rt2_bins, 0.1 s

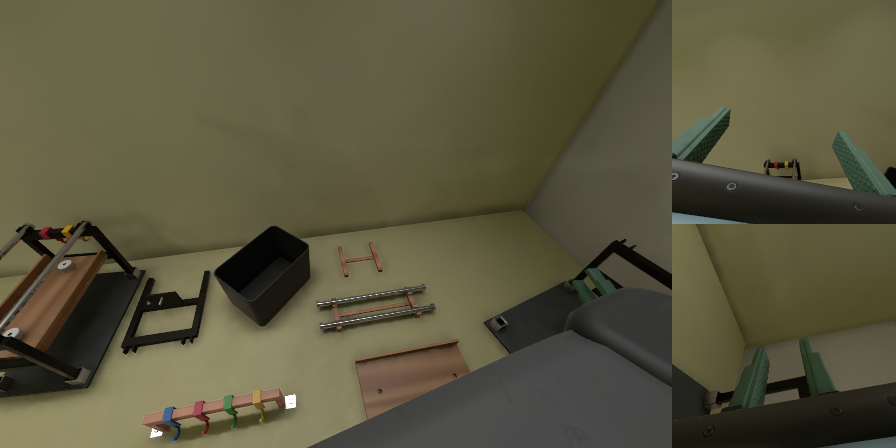R 276 -618 174, 93 -37 4, -2 5 100, 34. L 406 401 618, 99 -12 -7, -13 -92 -37, 110. Base. Head -20 44. Camera 160 -28 637, 67 -25 -70, -34 -94 0

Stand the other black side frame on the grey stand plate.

0 128 128 128 128 128 128 177 128 128 128 128 128 128 0 127 137 139 128 128
